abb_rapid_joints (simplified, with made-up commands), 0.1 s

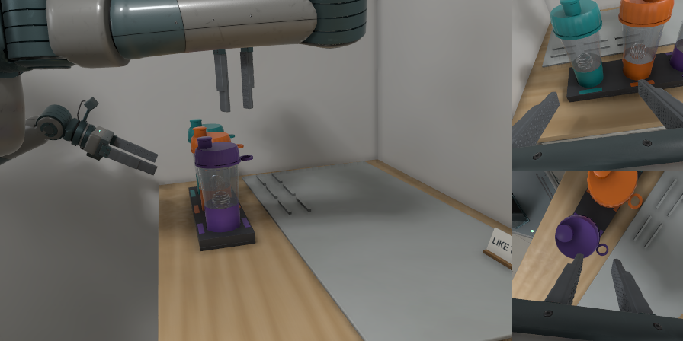R joints 85 77 -67 130 -79 104 0, 418 -403 295, 0 2 -100, 81 -58 -1, 46. L joints 39 26 -65 124 29 -54 22, 528 -105 131, 43 -75 -50, -87 -50 0, 128. Torso joints 798. Base. Camera -540 -792 427, 90 34 -26, 33 -94 -7
T_ROB_R: MoveAbsJ [85.0,76.6,-67.1,129.8,-78.8,103.7,0.1], v10, fine, tool0;
T_ROB_R: g_MoveTo 46.2;
T_ROB_L: MoveAbsJ [39.0,26.3,-64.8,123.9,29.1,-54.0,22.4], v10, fine, tool0;
T_ROB_L: g_MoveTo 128.0;
Set_torso [798.2];
Set_base [0.0,0.0,0.0];

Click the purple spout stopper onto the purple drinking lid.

T_ROB_R: MoveAbsJ [86.9,76.8,-68.8,127.5,-79.1,104.5,-2.3], v150, fine, tool0;
T_ROB_L: MoveAbsJ [39.1,26.4,-64.8,124.0,29.2,-54.0,22.4], v10, fine, tool0;
Set_base [0.0,0.1,0.0];
